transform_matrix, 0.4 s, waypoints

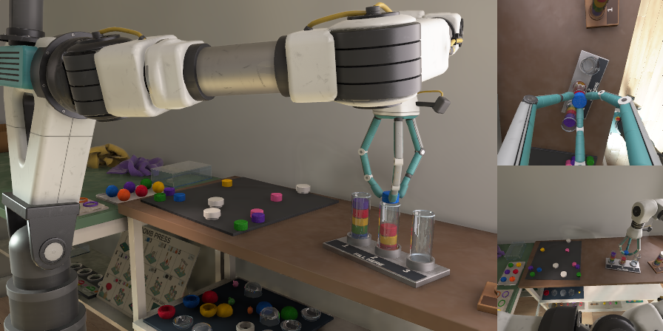R 523 -390 132, 0 0 -100, -95 31 0, 27, tips 0 -20 199, 16 9 200, -18 10 199. Base. Camera -293 -916 388, 64 73 -21, 75 -66 0
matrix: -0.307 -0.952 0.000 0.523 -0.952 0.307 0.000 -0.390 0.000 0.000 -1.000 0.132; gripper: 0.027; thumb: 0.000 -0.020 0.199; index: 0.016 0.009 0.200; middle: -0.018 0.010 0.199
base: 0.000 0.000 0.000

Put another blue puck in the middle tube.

matrix: -0.307 -0.952 0.000 0.524 -0.952 0.307 0.001 -0.390 -0.001 0.000 -1.000 0.124; gripper: 0.031; thumb: 0.000 -0.022 0.199; index: 0.017 0.010 0.200; middle: -0.019 0.011 0.200
